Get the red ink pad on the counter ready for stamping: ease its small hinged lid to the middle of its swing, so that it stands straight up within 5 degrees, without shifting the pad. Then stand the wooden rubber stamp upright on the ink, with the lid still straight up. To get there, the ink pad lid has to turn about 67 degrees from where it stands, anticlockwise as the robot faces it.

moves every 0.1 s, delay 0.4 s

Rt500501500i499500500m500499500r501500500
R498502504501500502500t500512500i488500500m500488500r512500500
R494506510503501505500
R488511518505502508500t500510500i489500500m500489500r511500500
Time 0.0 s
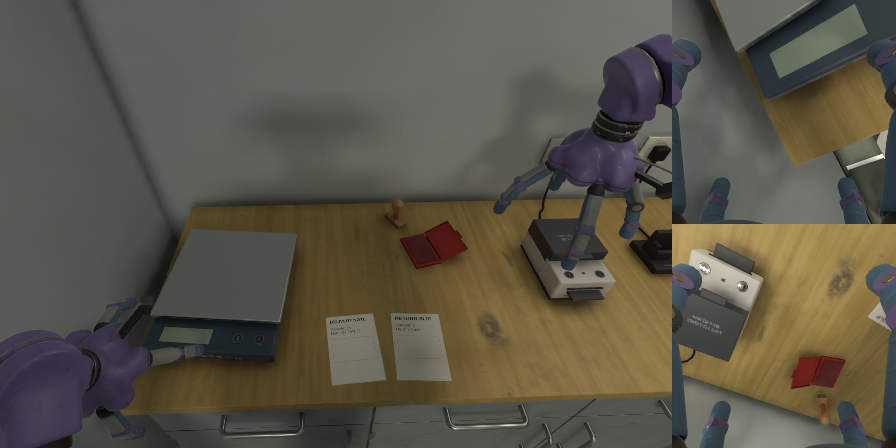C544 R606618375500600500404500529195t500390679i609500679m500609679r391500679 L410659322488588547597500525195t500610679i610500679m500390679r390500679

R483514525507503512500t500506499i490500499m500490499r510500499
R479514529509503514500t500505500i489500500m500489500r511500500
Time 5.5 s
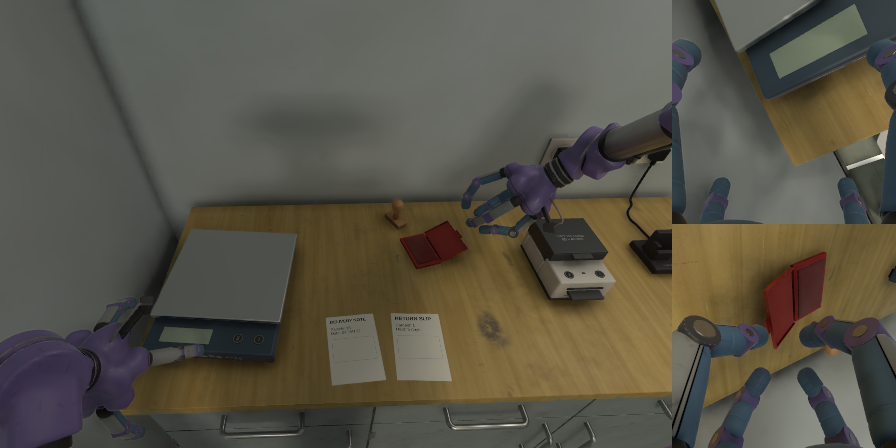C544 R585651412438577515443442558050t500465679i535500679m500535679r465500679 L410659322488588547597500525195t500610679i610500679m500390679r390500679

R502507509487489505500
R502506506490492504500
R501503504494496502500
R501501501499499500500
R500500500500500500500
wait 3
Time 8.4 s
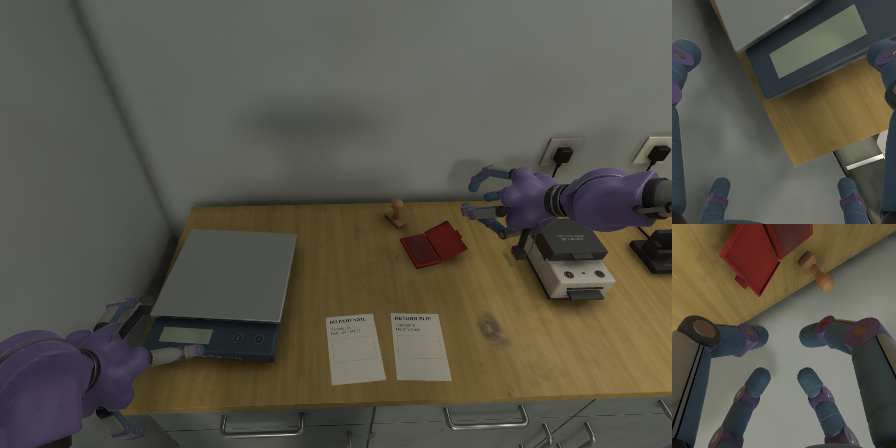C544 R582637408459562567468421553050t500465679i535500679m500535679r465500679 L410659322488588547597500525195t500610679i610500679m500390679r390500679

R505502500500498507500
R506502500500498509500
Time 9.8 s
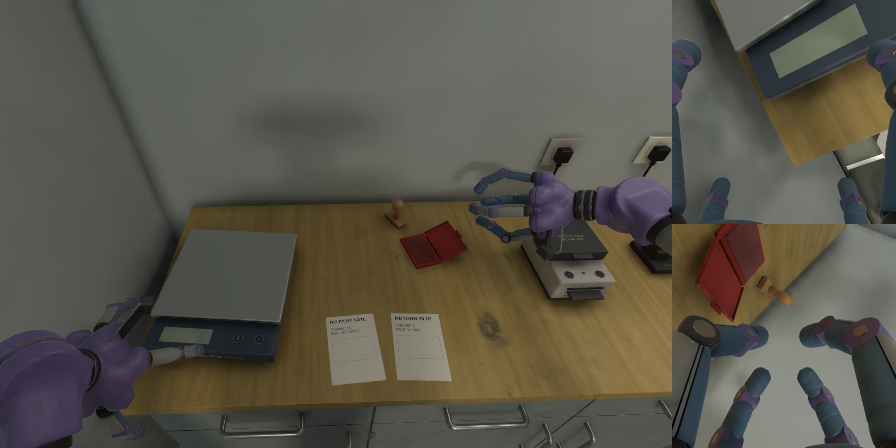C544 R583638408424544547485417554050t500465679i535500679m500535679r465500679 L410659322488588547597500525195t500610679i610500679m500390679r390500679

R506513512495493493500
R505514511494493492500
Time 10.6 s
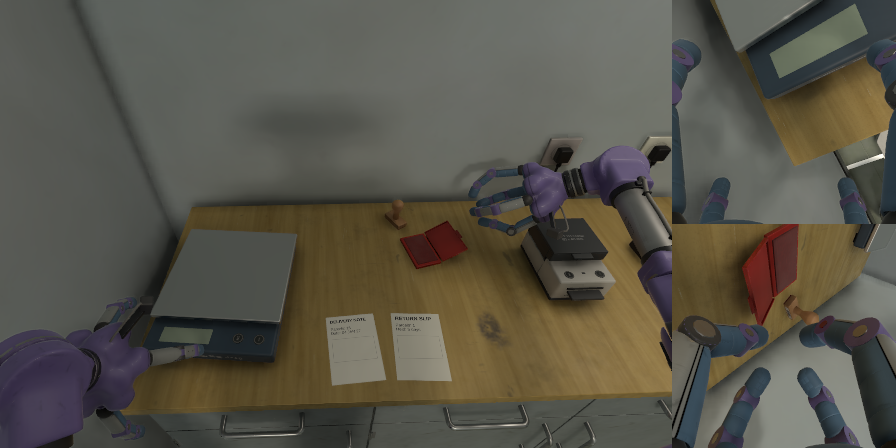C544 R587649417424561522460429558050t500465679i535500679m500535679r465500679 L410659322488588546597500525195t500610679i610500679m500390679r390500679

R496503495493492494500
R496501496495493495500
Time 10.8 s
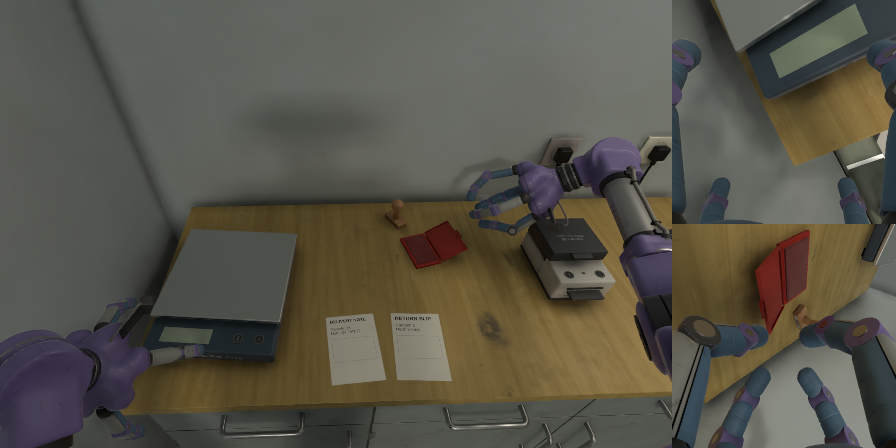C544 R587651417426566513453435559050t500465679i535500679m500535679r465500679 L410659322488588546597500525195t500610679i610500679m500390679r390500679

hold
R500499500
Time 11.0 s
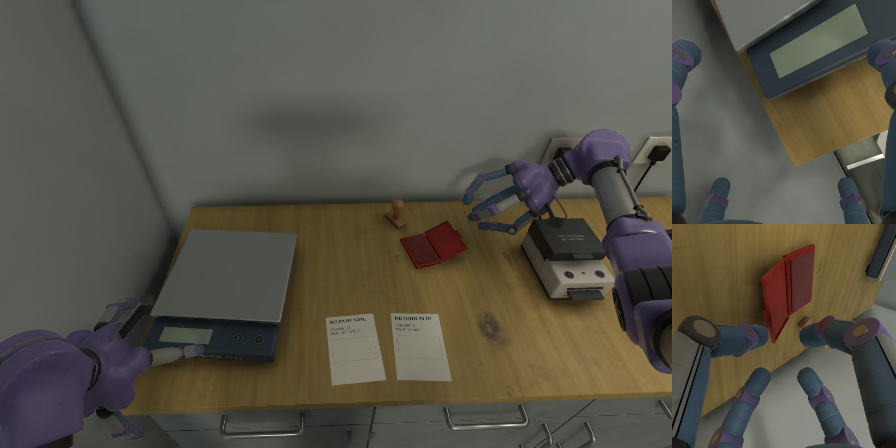C544 R586653417428569506447440560050t500465679i535500679m500535679r465500679 L410659322488588546597500525195t500610679i610500679m500390679r390500679

hold
hold
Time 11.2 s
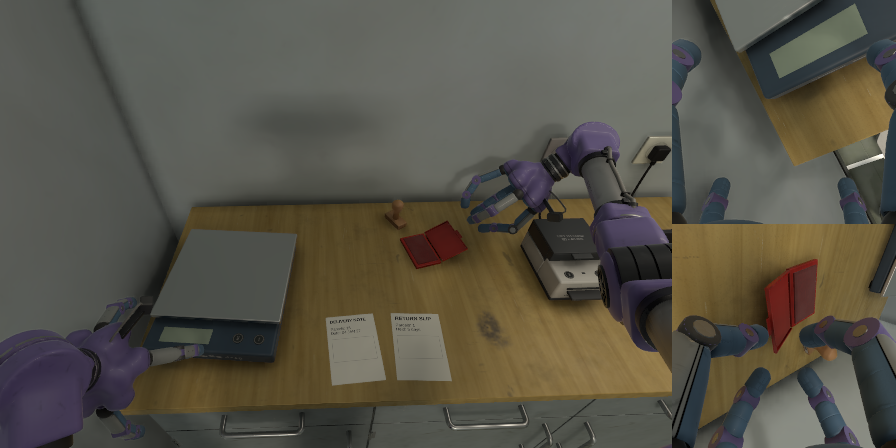C544 R585654415431573496440446559050t500465679i535500679m500535679r465500679 L410659322488588546597500525195t500610679i610500679m500390679r390500679

R498507500499500500500t500505500i495500500m500495500r505500500
R495515500
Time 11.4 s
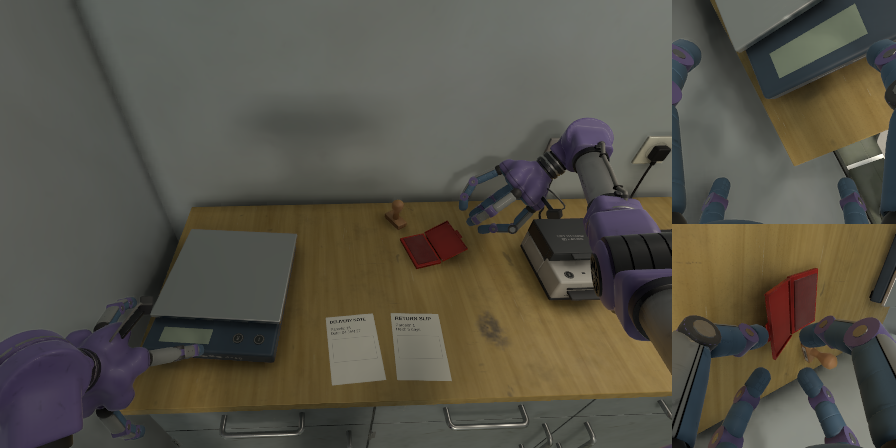C544 R585653415433574494438448559050t500465679i535500679m500535679r465500679 L410659322488588547597500525195t500610679i610500679m500390679r390500679

R488524500t500505500i495500500m500495500r505500500
R483530499t500505500i495500500m500495500r505500500
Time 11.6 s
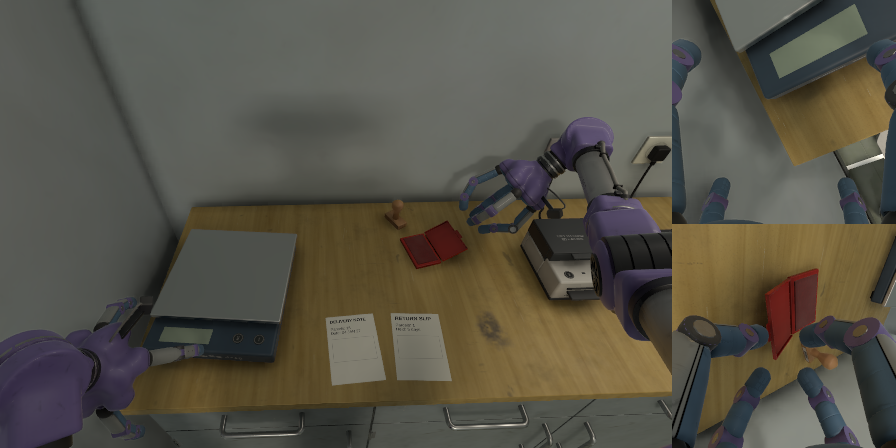C544 R585653415433574494438448559050t500465679i535500679m500535679r465500679 L410659322488588547597500525195t500610679i610500679m500390679r390500679

R480528498t500505500i495500500m500495500r505500500
R480521499t500505500i495500500m500495500r505500500
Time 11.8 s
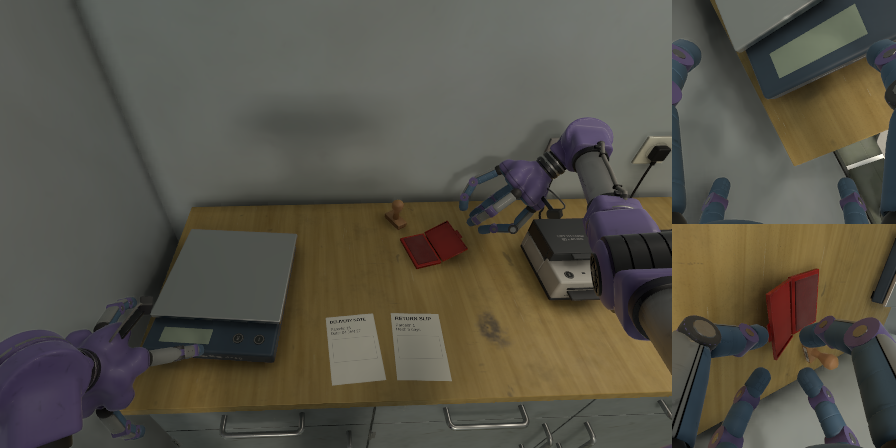C544 R585656414433574493438449559046t500467679i533500679m500533679r467500679 L410659322488588547597500525195t500610679i610500679m500390679r390500679

R486513499t500505500i495500500m500495500r505500500
R492507500t500505500i495500500m500495500r505500500
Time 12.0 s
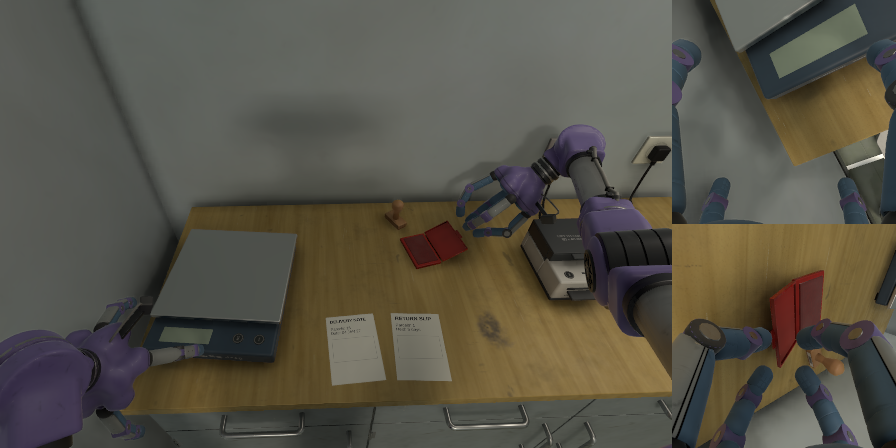C544 R582661414433574493438449559040t500470679i530500679m500530679r470500679 L410659322488588547597500525195t500610679i610500679m500390679r390500679

R497503499t500505500i495500500m500495500r505500500
Rt500505500i494500500m500494500r506500500
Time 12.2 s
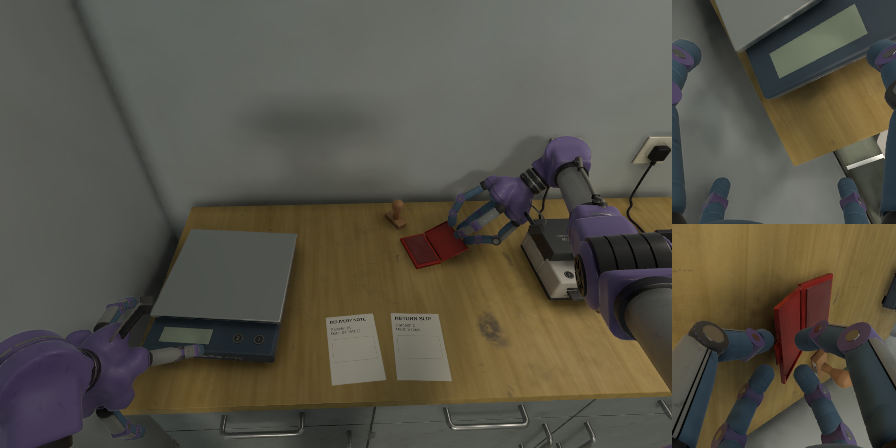C544 R577667414433574493438449559034t500474679i527500679m500527679r473500679 L410659322488588547597500525195t500610679i610500679m500390679r390500679

R500500500t500505500i494500500m500494500r506500500
Rt500505500i494500500m500494500r506500500
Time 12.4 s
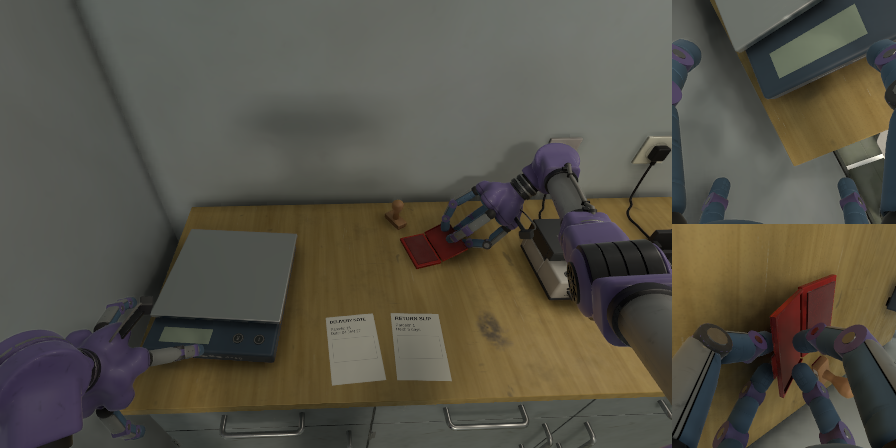C544 R574669414433574493438449559028t500477679i524500679m500524679r476500679 L410659322488588547597500525195t500610679i610500679m500390679r390500679

Rt500505500i494500500m500494500r506500500
Rt500505500i494500500m500494500r506500500
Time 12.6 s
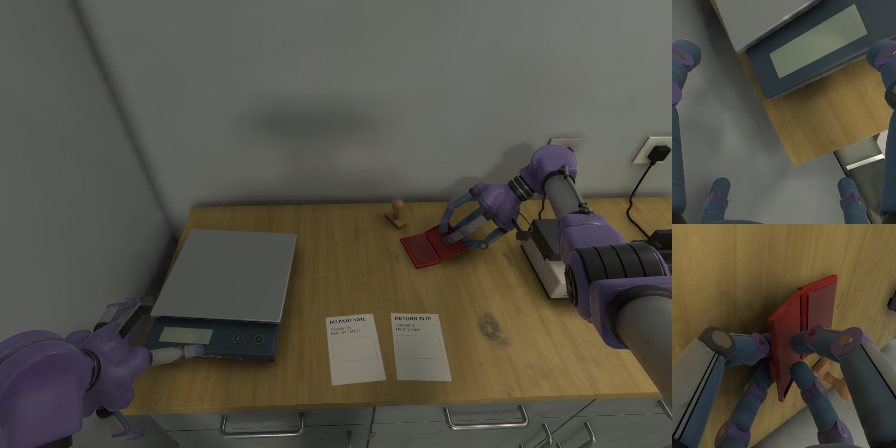C544 R574670414433574493438449559024t500479679i522500679m500522679r478500679 L410659322488588547597500525195t500610679i610500679m500390679r390500679

Rt500500499i498500499m500499499r506500499
Rt500503499i496500498m500496498r503500499
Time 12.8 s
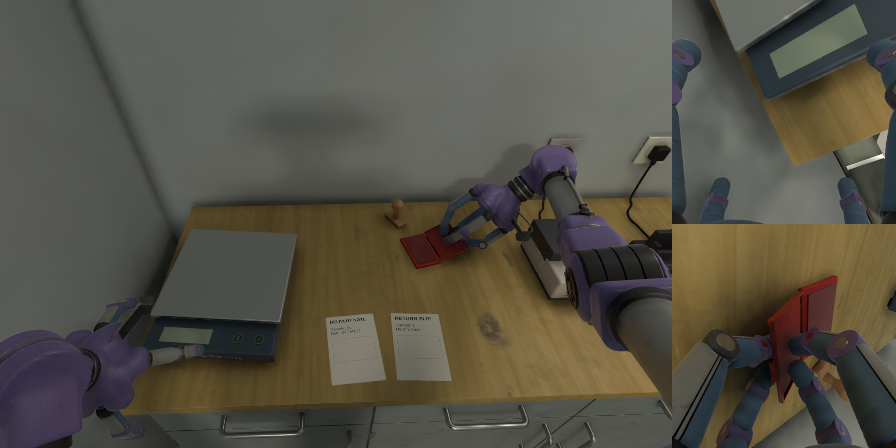C544 R574670414433574493438449559016t500483679i518500679m500518679r482500679 L410659322488588547597500525195t500610679i610500679m500390679r390500679

Rt500507496i490499494m499489494r509500495
Rt500512494i483499491m499483491r514500491
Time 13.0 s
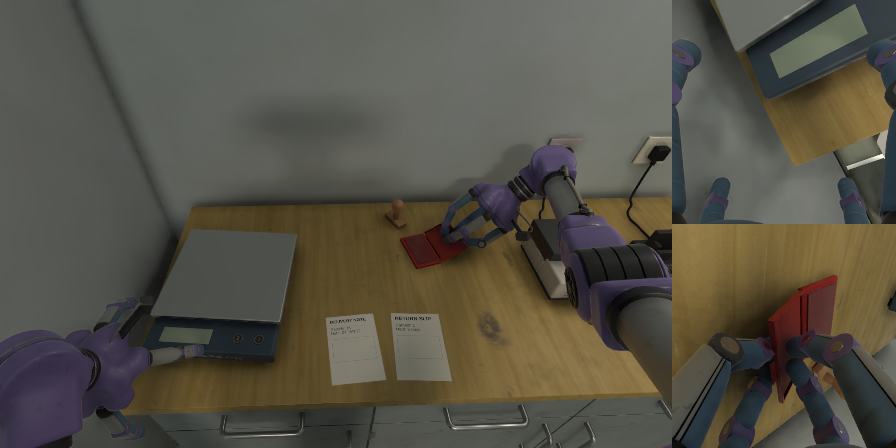C544 R574670414433574493438449559013t500484679i516500680m500516680r484500680 L410659322488588547597500525195t500610679i610500679m500390679r390500679

Rt500514492i479499488m499479488r518500488
R500500500500500498500
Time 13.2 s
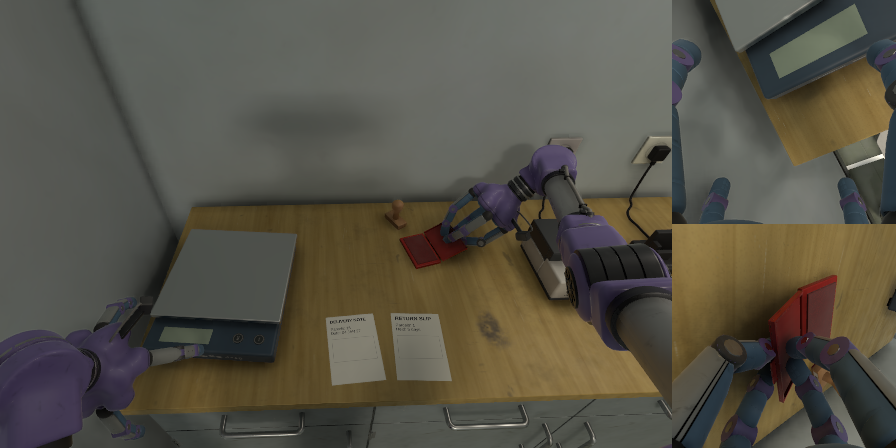C544 R574669414433574493438449559012t500485680i516501680m500516680r486500680 L410659322488588547597500525195t500610679i610500679m500390679r390500679

R499500499501500495500i481498489m497481489
R498498499502500492500t500511494i482497489
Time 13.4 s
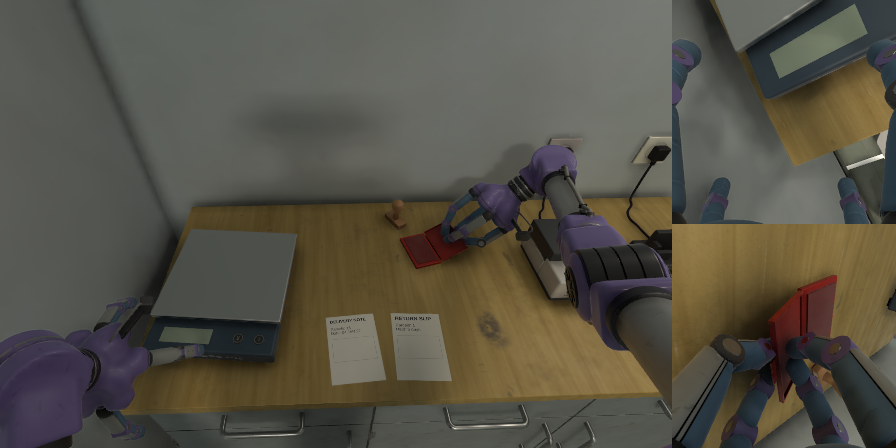C544 R574669414433574493438449559009t500486679i515501680m501515680r487500679 L410659322488588547597500525195t500610679i610500679m500390679r390500679

R497497498503500490500
R495496498503500489500
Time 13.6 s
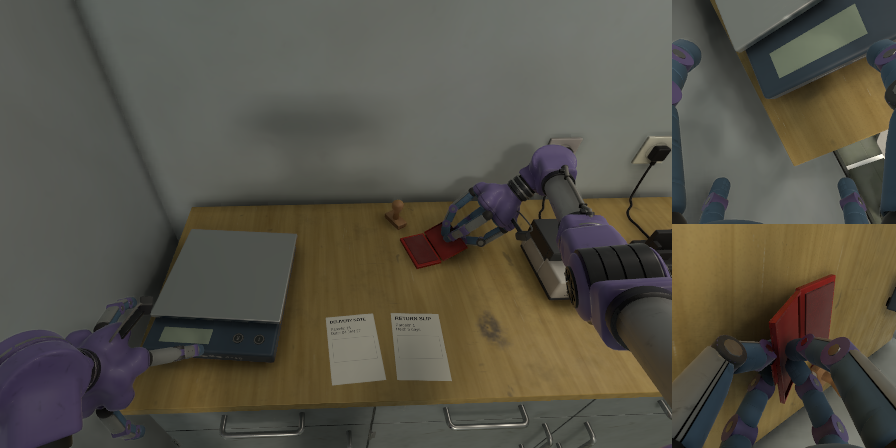C544 R574669414433574494438448559006t500488678i513502679m502513679r488500678 L410659322488588547597500525195t500610679i610500679m500390679r390500679

R494495497504500488500
R494495497504500488500
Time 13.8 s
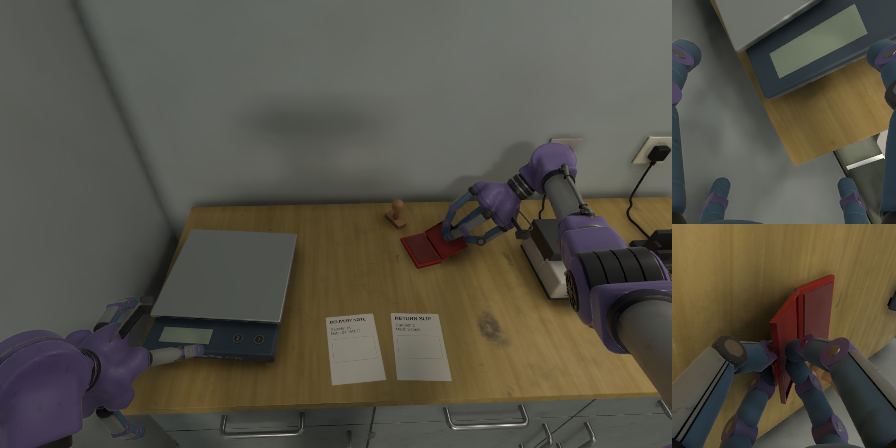C544 R574668414436576494436450558005t500488678i513502679m502513679r489500678 L410659322488588547597500525195t500610679i610500679m500390679r390500679

R494496497503500488500
R494496498503499488500
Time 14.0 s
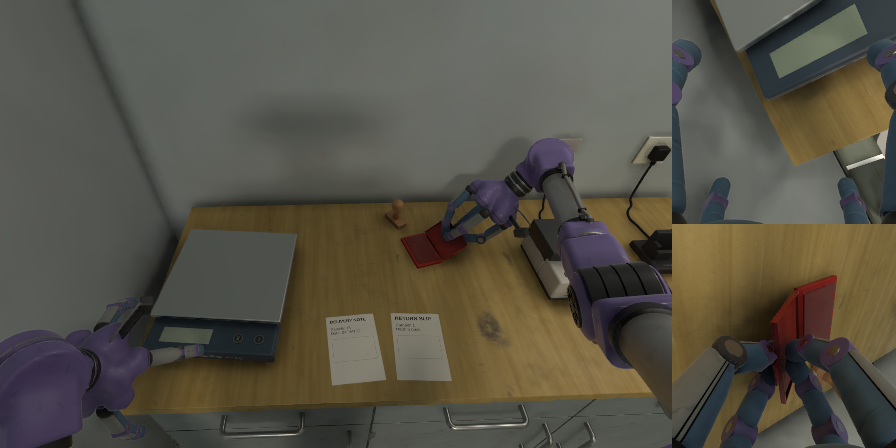C544 R573667414441581496433453557005t500488678i513501679m502513679r489500678 L410659322488588547597500525195t500610679i610500679m500390679r390500679

R493496498504499488500m496483490r516501491
R493496498504500488500
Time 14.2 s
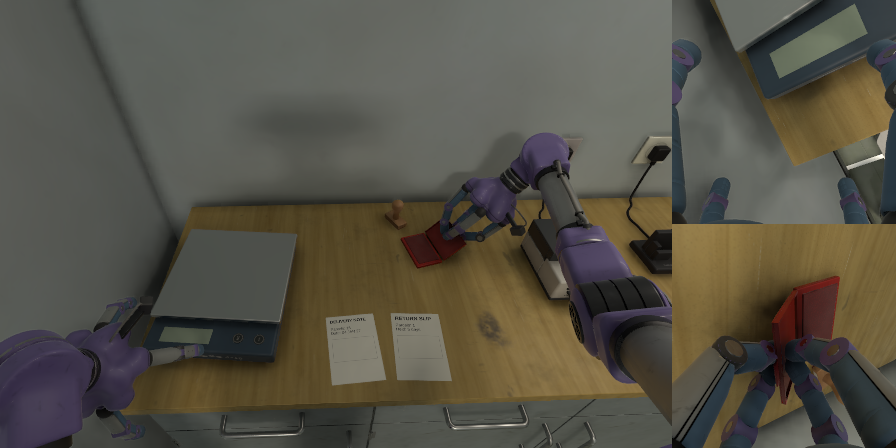C544 R572666413448586499429458556005t500488678i512501679m502512679r489500678 L410659322488588547597500525195t500610679i610500679m500390679r390500679

R492496498503500488500
R492497498503499488500
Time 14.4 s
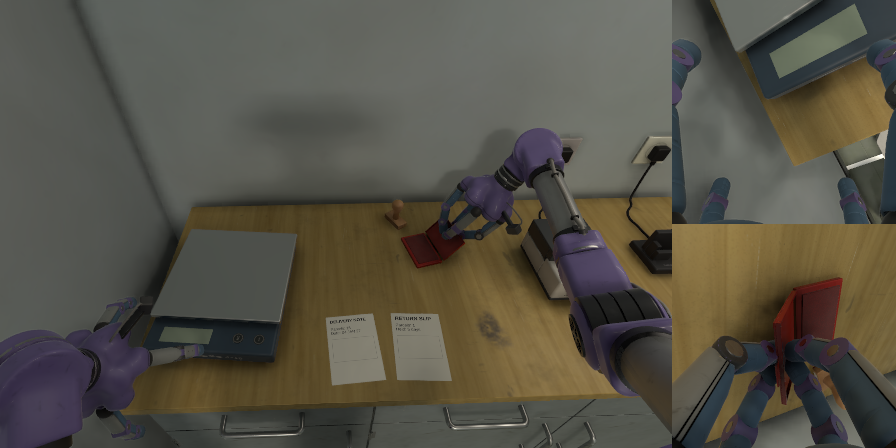C544 R571665413456590501425463555004t500488678i512501679m501512679r489500678 L410659322488588547597500525195t500610679i610500679m500390679r390500679

R492497497503499489500
R492498497503499489500
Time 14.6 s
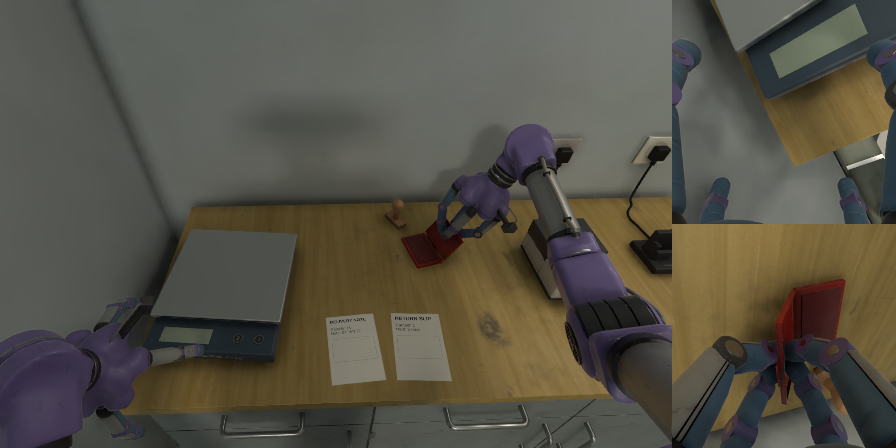C544 R570664413462592503423466554004t500489678i512501678m501512679r489500678 L410659322488588547597500525195t500610679i610500679m500390679r390500679

R491498498503499488500t500508495i486497492m497486492r513500492
R491498498504500487500t500507496i488497493m497488493r512500493
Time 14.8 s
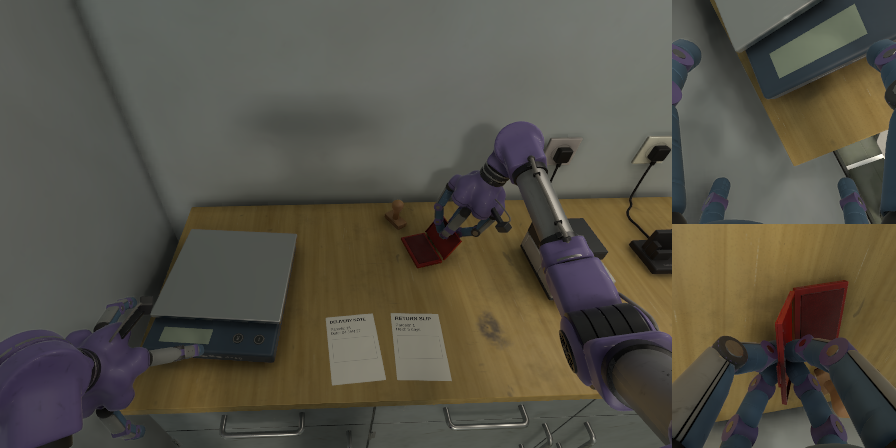C544 R569663412472596506419473553004t500489678i512501678m501512679r489500678 L410659322488588547597500525195t500610679i610500679m500390679r390500679

R491499497504500486500t500509495i486497492m497486492r514500492
R491500497504500486500t500510494i484497490m497484490r515500490
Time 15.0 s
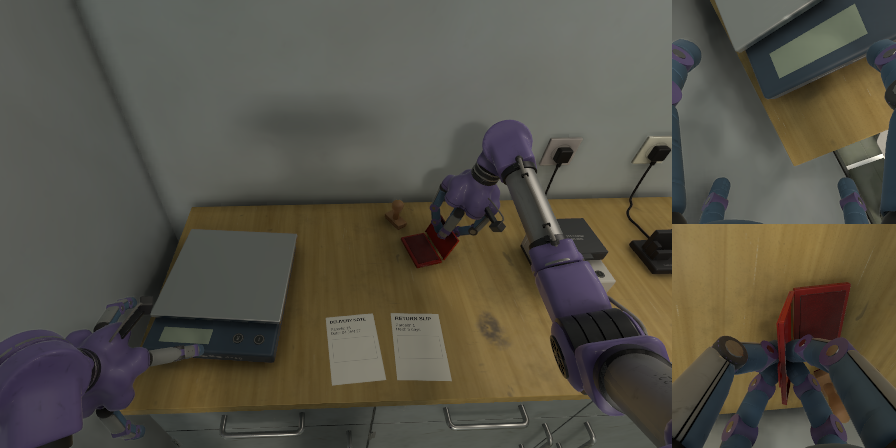C544 R567662412480598508417478551004t500489678i512501678m501512679r489500678 L410659322488588547597500525195t500610679i610500679m500390679r390500679

R491500498503500487500i483497490r516500490
R494500498502500490500
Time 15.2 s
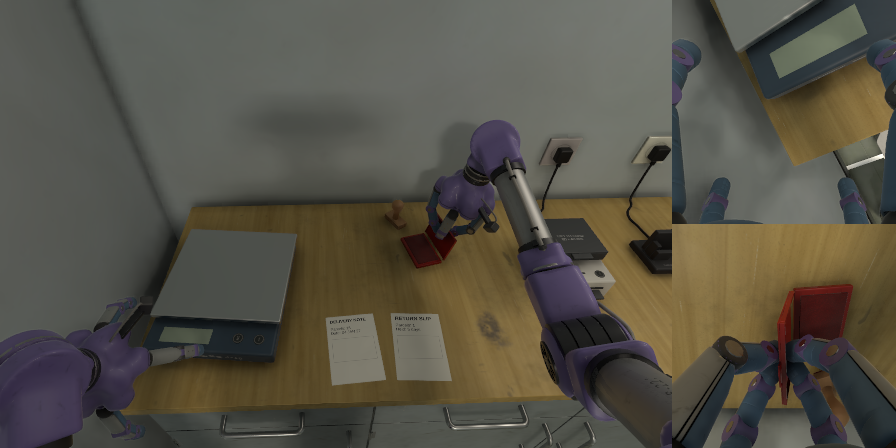C544 R566662411489599511415485550004t500488678i512501678m501512679r489500678 L410659322488588547597500525195t500610679i610500679m500390679r390500679

R496500499502500493500m496484490
Rt500509495i486497492m496486492r513500492
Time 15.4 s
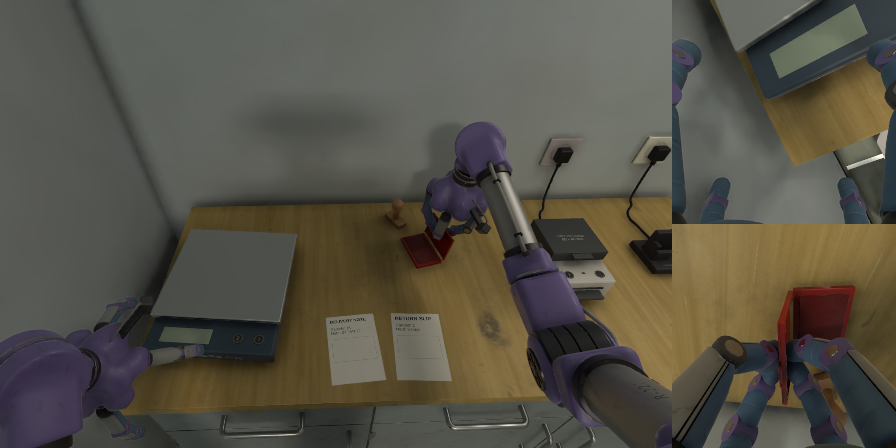C544 R565662411496599514414490550004t500488678i512501678m501512679r489500678 L410659322488588547597500525195t500610679i610500679m500390679r390500679

R499500500t500507496i489497494m496489494r511500494
hold
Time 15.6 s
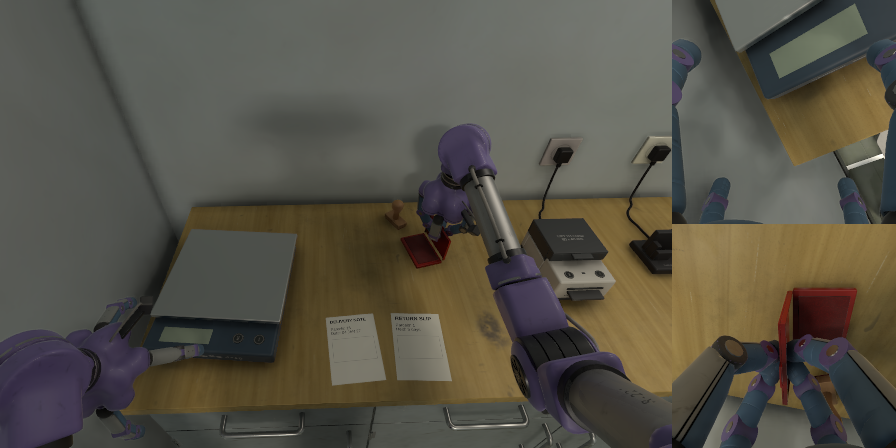C544 R563661410508598517413498550003t500489678i511500678m501512678r489500678 L410659322488588547597500525195t500610679i610500679m500390679r390500679

Ri489497493
hold
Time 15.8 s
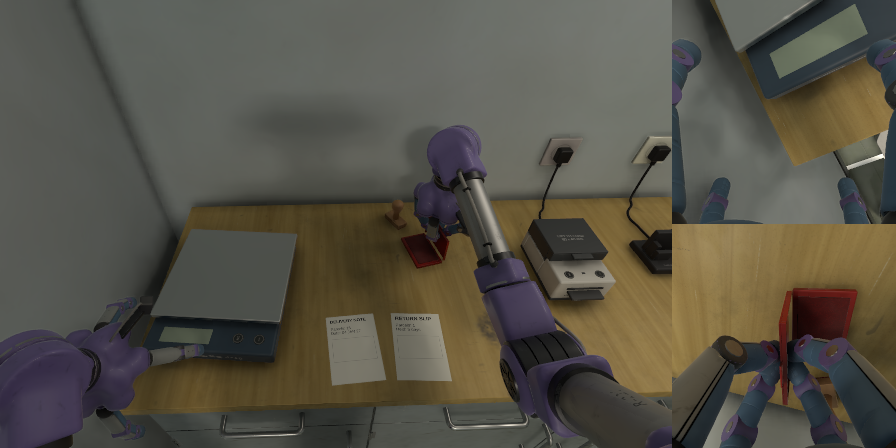C544 R563661410511598518413501550003t500489678i511500678m500512678r489500678 L410659322488588547597500525195t500610679i610500679m500390679r390500679

R501501500500500501500
R501501500499499502500
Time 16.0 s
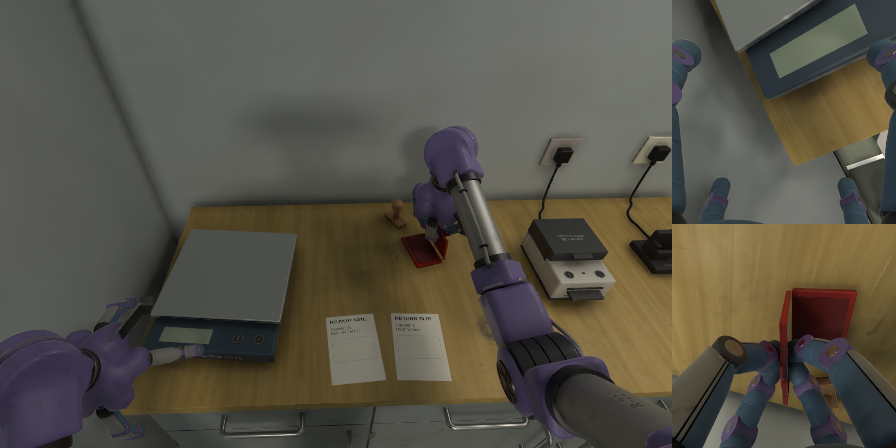C544 R562661410512598518413502550004t500488678i512500679m500512679r489500678 L410659322488588547597500525195t500610679i610500679m500390679r390500679

R502501500499499503500
R502501500498499505500i488497493m496488493r512500493
hold
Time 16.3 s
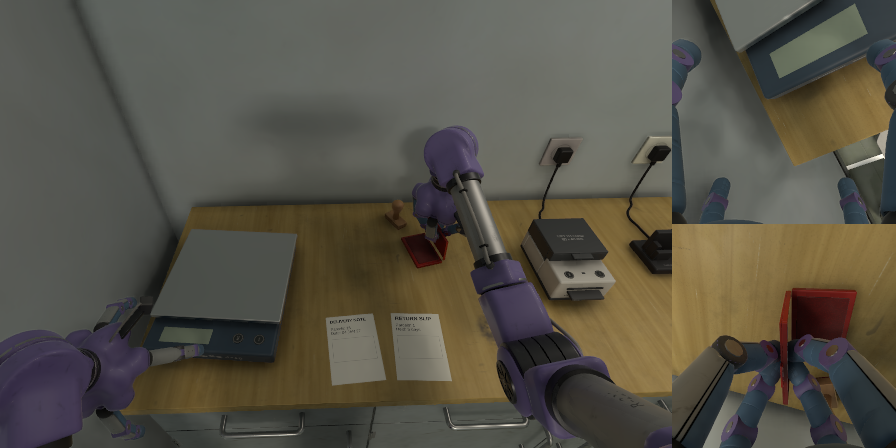C544 R562661410512598518413501550004t500488678i512500678m500512679r489500678 L410659322488588547597500525195t500610679i610500679m500390679r390500679

R501502501499500503500t500509495i486496492m496486492r514500492
Rt500510495i485496491m496485491r515500491
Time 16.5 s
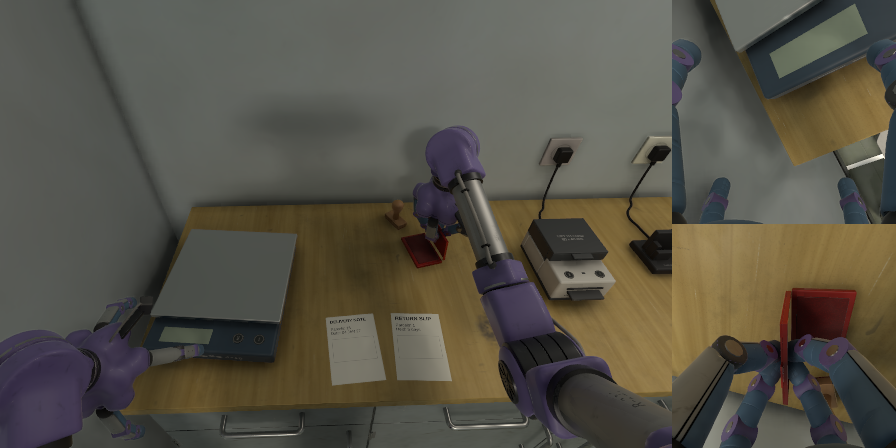C544 R562661410511598518413500550004t500488678i512500678m500512679r489500678 L410659322488588547597500525195t500610679i610500679m500390679r390500679

Rt500511494i484497490m496484490r516500490
hold
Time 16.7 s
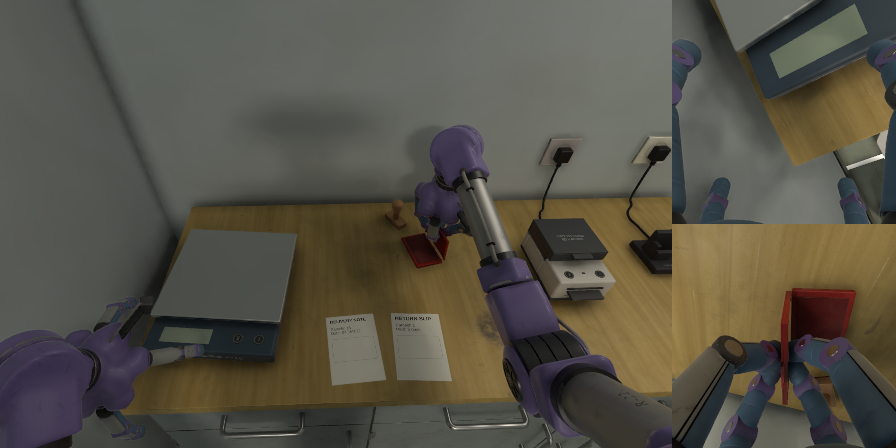C544 R563661410506598516413498549004t500488678i512500678m500512679r489500678 L410659322488588547597500525195t500610679i610500679m500390679r390500679

hold
hold
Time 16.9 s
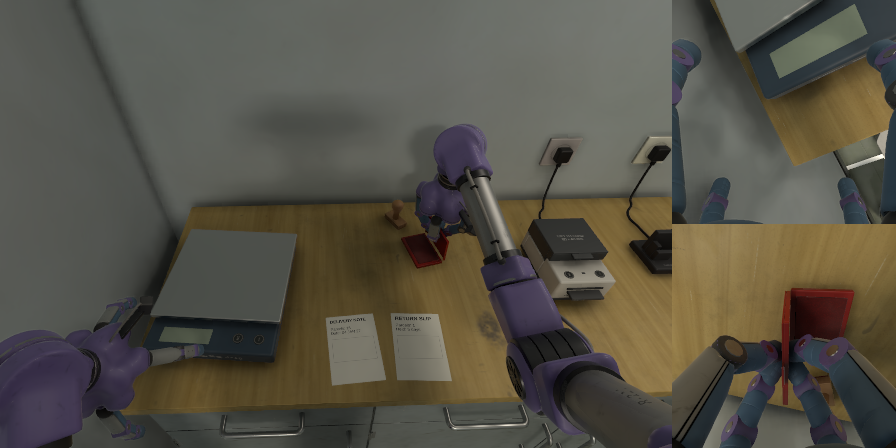C544 R563661410505599516413497549004t500488678i512500678m500512678r489500678 L410659322488588547597500525195t500610679i610500679m500390679r390500679

Rt500506497i490498495m498490495r510500495
Rt500501499i498500499m500498499r502500499
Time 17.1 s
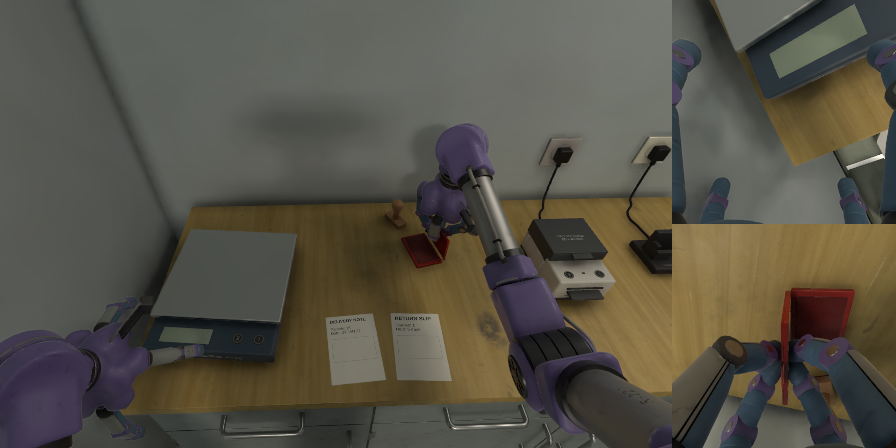C544 R563661410505599516413496549004t500488678i512500679m501512679r488500678 L410659322488588547597500525195t500610679i610500679m500390679r390500679

Rt500498500i502500500m500502500r498500500
Rt500496500i504500500m500504500r496500500
Rt500492500i508500500m499508500r492500500
Rt500476501i522499500m499520500r477501500
Rt500476500i527499500m499525500r472501500
Rt500481500i521499500r479500501
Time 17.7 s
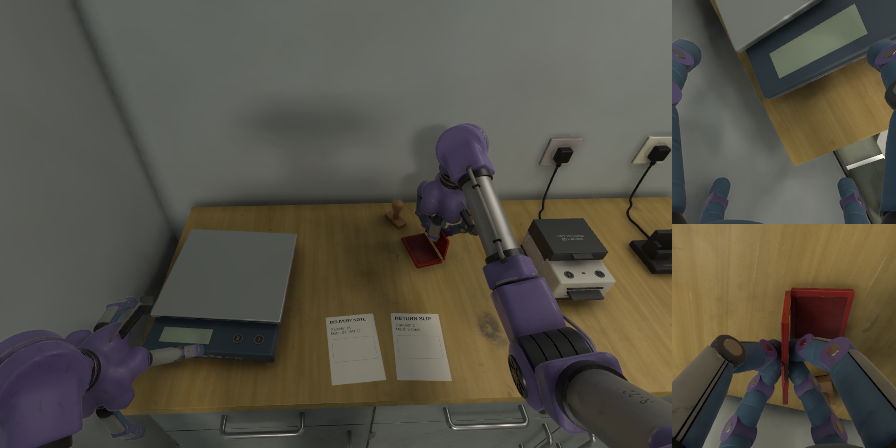C544 R563662410505599516413496549007t500486678i514501678m501514679r487499678 L410659322488588547597500525195t500610679i610500679m500390679r390500679

Rr489500501
Ri504500501
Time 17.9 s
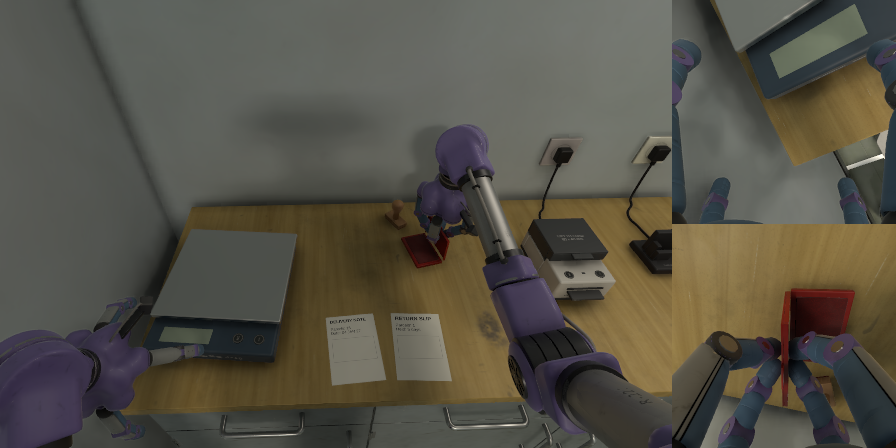C544 R563662410505599515413496549015t500482678i517501678m500517678r483499678 L410659322488588547597500525195t500610679i610500679m500390679r390500679

R500497499
R500492499
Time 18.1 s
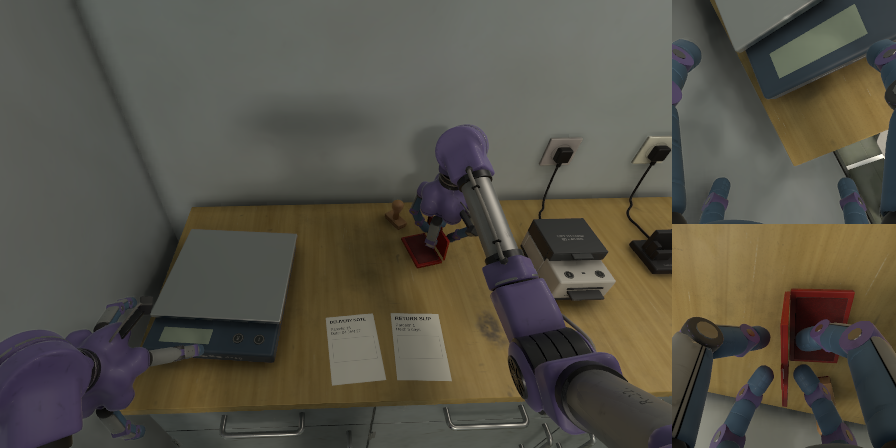C544 R563662410505599516413496549049t500464679i534500678m500532678r466500678 L410659322488588547597500525195t500610679i610500679m500390679r390500679

R500485499
R499476499
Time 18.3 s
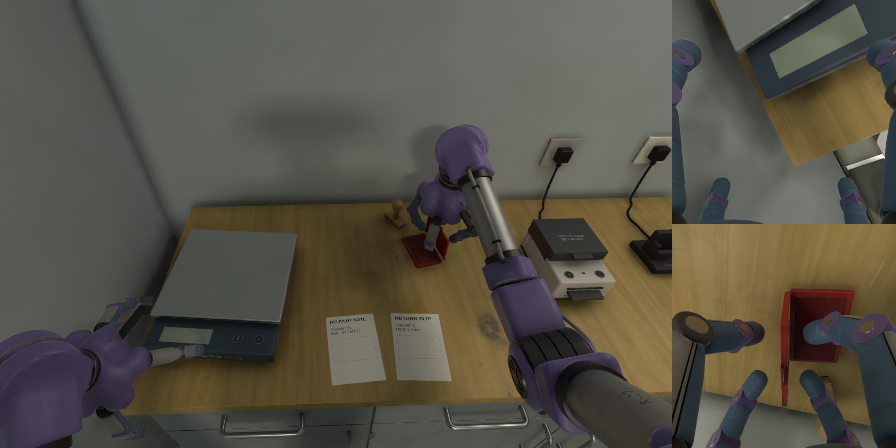C544 R563662410505599516413496549060t500460679i540500678m500539678r460500678 L410659322488588547597500525195t500610679i610500679m500390679r390500679

R496471499502500500500
R491474501505500499500
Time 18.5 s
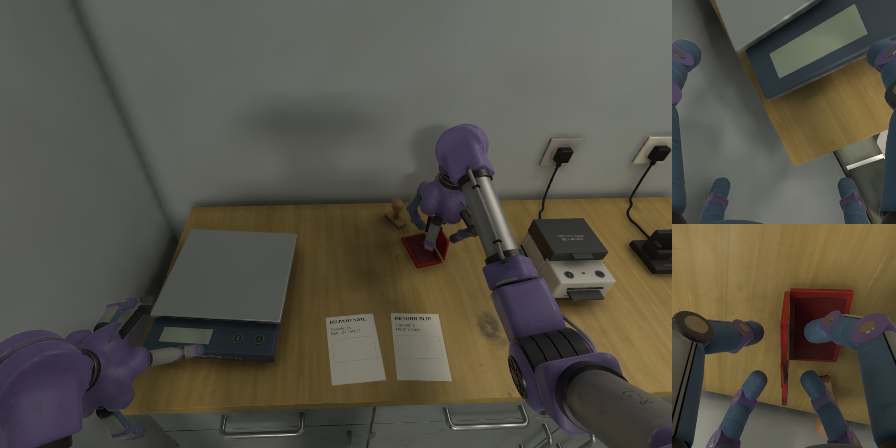C544 R563660410505599516413496549061t500459679i541500679m500540679r460500679 L410659322488588547597500525195t500610679i610500679m500390679r390500679

R485483504509501497500
R480494507512502496500
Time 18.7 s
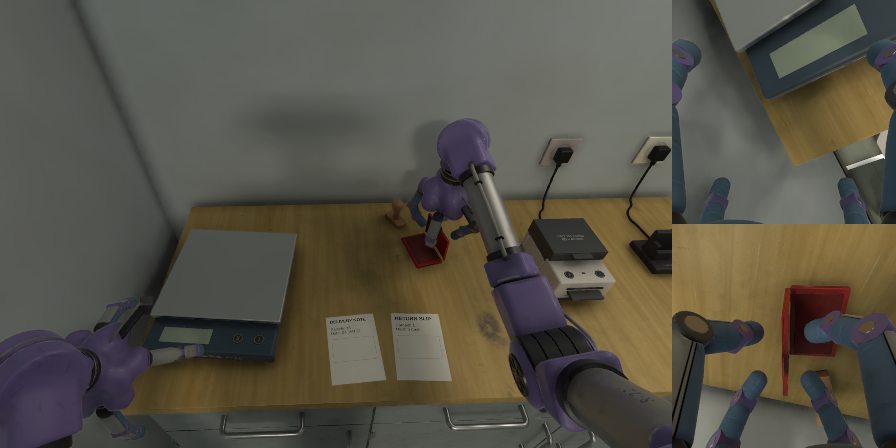C544 R563656410505599516413496549061t500459679i541500679m500540679r460500679 L410659322488588547597500525195t500610679i610500679m500390679r390500679

R476501509515502496500
R475503511517501495500
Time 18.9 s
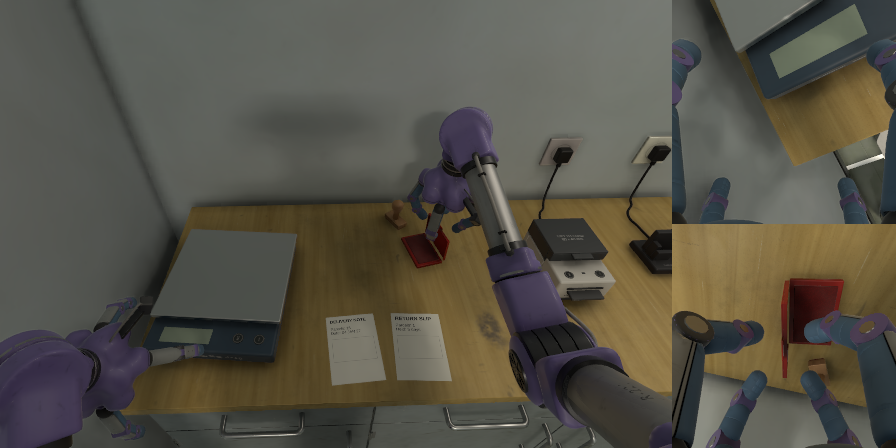C544 R561650410505598520413495549061t500459679i541500679m500540679r460500679 L410659322488588547597500525195t500610679i610500679m500390679r390500679

R474503511517501495500
R474503511517502495500
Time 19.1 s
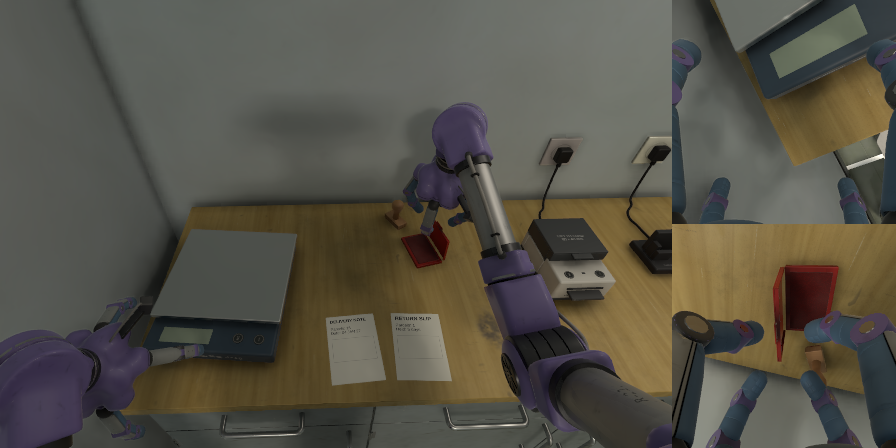C544 R557648412508596528413493549061t500459679i541500679m500540679r460500679 L410659322488588547597500525195t500610679i610500679m500390679r390500679

R475504511517502495500
R476503510517502495500
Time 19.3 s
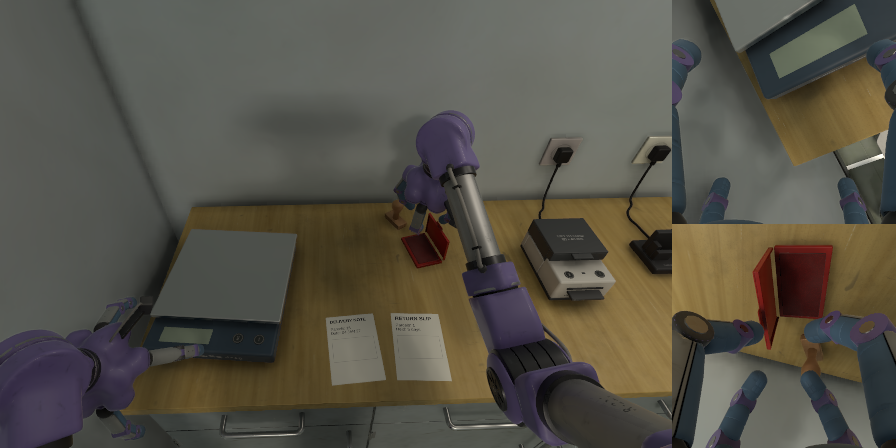C544 R553648414510593536414490550061t500459679i541500679m500540679r460500679 L410659322488588547597500525195t500610679i610500679m500390679r390500679

R480503509515501496500
R485503506511501497500
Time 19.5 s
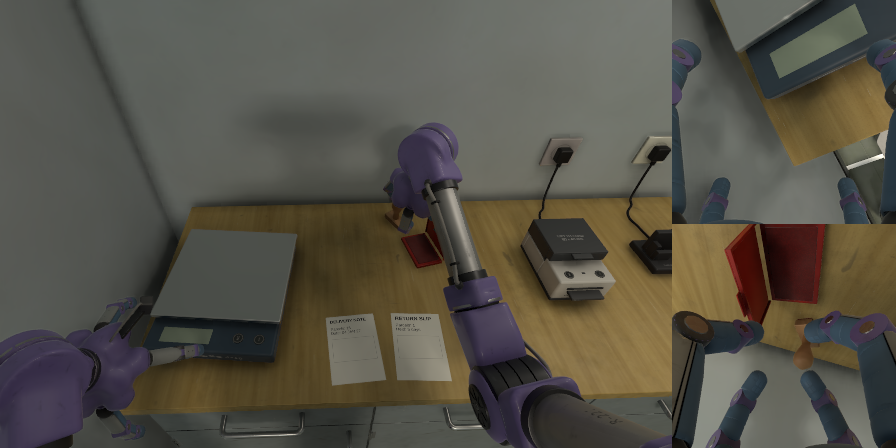C544 R546649417515586549414487549061t500459679i541500679m500540679r460500679 L410659322488588546597500525195t500610679i610500679m500390679r390500679

R491502504507501498500
hold
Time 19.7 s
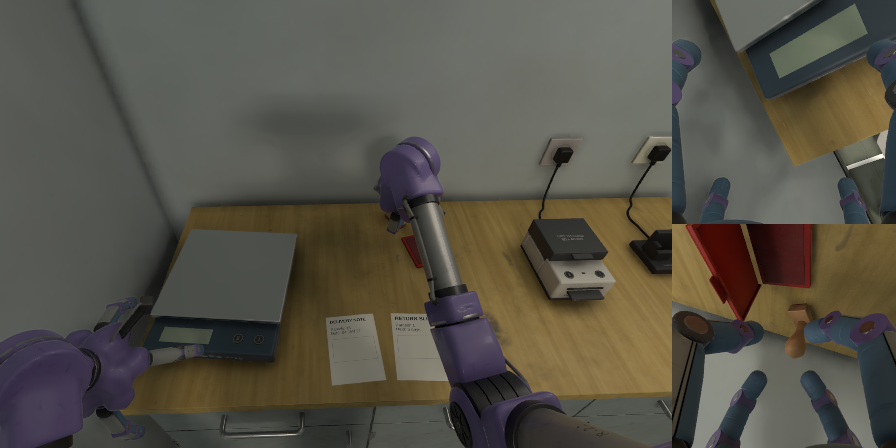C544 R541649420519579559414484549061t500459679i541500679m500540679r460500679 L410659322488588546597500525195t500610679i610500679m500390679r390500679

hold
R500500500
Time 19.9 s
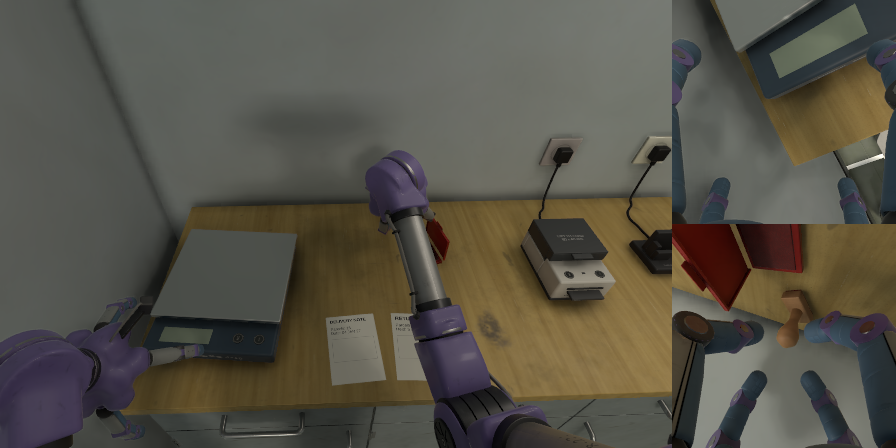C544 R538649421521573565414482548061t500459679i541500679m500540679r460500679 L410659322488588547597500525195t500610679i610500679m500390679r390500679

hold
R500502502t500504500i494500499m500496500r504500500
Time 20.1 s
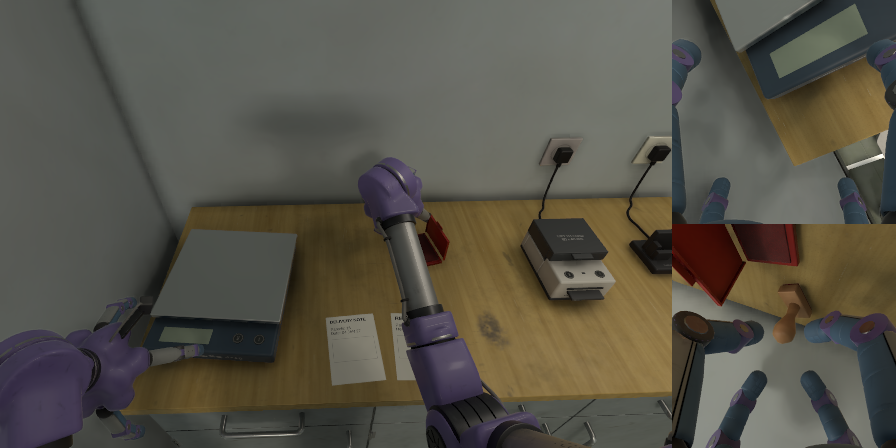C544 R537649422522571567414481548061t500459679i541500679m500540679r460500679 L410659322488588547597500525195t500610679i610500679m500390679r390500679

R501505505500500499500
R503510510t500504500i495500500m500496500r504500500
R505516516t500504500i496500500m500496500r504500500
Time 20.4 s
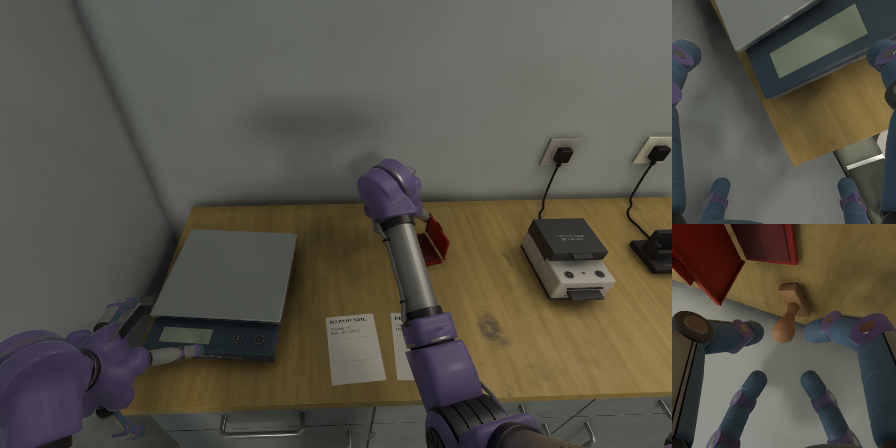C544 R537649422522571567414481548061t500459679i541500679m500540679r460500679 L410659322488588547597500525195t500610679i610500679m500390679r390500679

R507520519t500504500i496500500m500496500r504500500
R506519519t500504500i495500500m500496500r504500500
